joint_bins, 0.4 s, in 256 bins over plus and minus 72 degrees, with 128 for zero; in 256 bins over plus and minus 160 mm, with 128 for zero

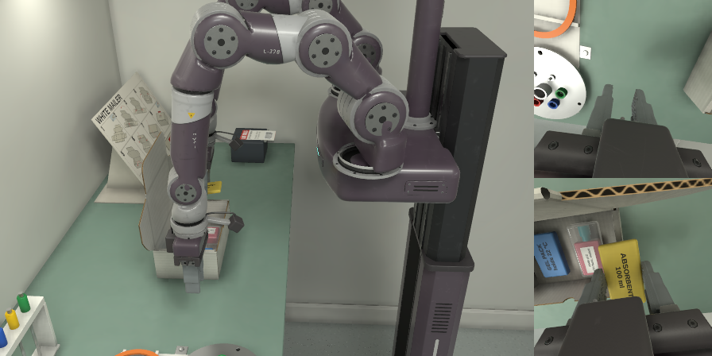R joints -15 41 28 94 -6 13 17, 443 -94 976, 7 -1 -100, 6 -100 1, 49. L joints 13 40 30 101 -3 8 -10, 396 269 962, 2 1 -100, 0 -100 -1, 28. Torso joints 881. Base. Camera 178 1079 1650, 7 -87 -48, -100 -7 -2

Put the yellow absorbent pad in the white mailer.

103 136 122 120 98 127 185 127 128 125 133 125 128 129 128 76 127 128 128 128
